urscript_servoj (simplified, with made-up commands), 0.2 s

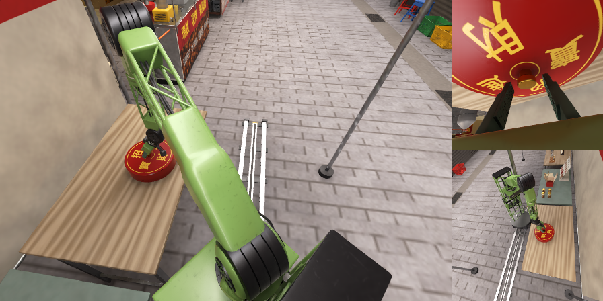R joints 11 59 117 -40 -29 5, 852 -76 894, 47 23 -85, -43 91 1, 56. Torso joints 863. Base. Camera -3 141 1782, 48 -46 -75, -69 -72 0
servoj([0.1916, 1.0344, 2.0480, -0.7051, -0.5075, 0.0862])
rq_move(118)
set_torso([0.863])
set_base([0.000, 0.000, 0.0000])

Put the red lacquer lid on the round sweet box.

servoj([0.2054, 0.9913, 2.0881, -0.7242, -0.5056, 0.0921])
set_base([0.000, 0.000, -0.0001])
